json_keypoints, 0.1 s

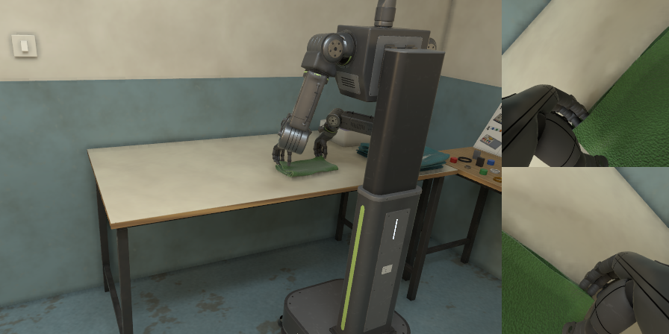R 395 -73 42, -22 0 -97, 97 0 -22, 44, tips 12 11 105, 18 68 106, 3 67 105, -11 68 102, -23 70 92. L 365 137 41, -23 0 -97, -97 0 23, 44, tips 12 -11 104, 18 -67 106, 3 -68 105, -11 -68 102, -23 -68 92. Base. Camera -1074 1058 658, 83 -43 -36, -44 -89 6
{"right": {"points": [422.3, -73.3, 158.6, 364.4, -73.2, 48.8, 426.4, -73.4, 34.5], "thumb": [12.4, 11.4, 104.7], "index": [17.5, 67.6, 105.5], "middle": [3.1, 67.5, 105.3], "ring": [-10.8, 67.8, 101.9], "little": [-23.0, 69.9, 92.2]}, "left": {"points": [392.7, 136.5, 157.9, 334.2, 136.8, 48.3, 396.3, 136.5, 33.7], "thumb": [12.3, -11.2, 104.4], "index": [17.7, -67.4, 105.8], "middle": [2.9, -67.8, 105.4], "ring": [-10.7, -67.8, 102.1], "little": [-22.7, -68.2, 91.5]}, "base": [0.0, 0.0, 0.000]}

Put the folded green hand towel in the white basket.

{"right": {"points": [433.3, -71.8, 164.6, 376.6, -71.7, 53.9, 440.6, -71.8, 40.4], "thumb": [12.5, 10.3, 104.7], "index": [17.5, 68.4, 105.5], "middle": [3.2, 68.2, 105.2], "ring": [-10.8, 68.6, 101.9], "little": [-22.9, 70.4, 92.1]}, "left": {"points": [413.1, 134.5, 163.5, 355.7, 134.8, 53.1, 420.0, 134.6, 39.3], "thumb": [12.5, -10.0, 104.4], "index": [17.7, -68.2, 105.7], "middle": [3.0, -68.6, 105.4], "ring": [-10.7, -68.7, 102.1], "little": [-22.9, -70.8, 91.5]}}
